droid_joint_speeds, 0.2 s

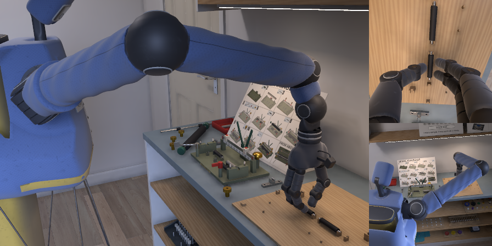R joints 125 53 -135 94 -72 19 -68, 778 -519 44, 0 0 -100, -97 -25 0, 16, tips 0 -20 177, 15 19 178, -15 19 178. Torso joints 587. Base. Camera 323 -1454 597, 13 94 -30, 99 -15 -5

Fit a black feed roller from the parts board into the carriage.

[-0.02, 0.00, 0.00, 0.00, 0.01, -0.01, 0.00, 0.90, 0.000, 0.000, 0.000, 0.000, 0.000, 0.000, 0.000, 0.000, 0.000, 0.000, 0.000, 0.000, 0.00]
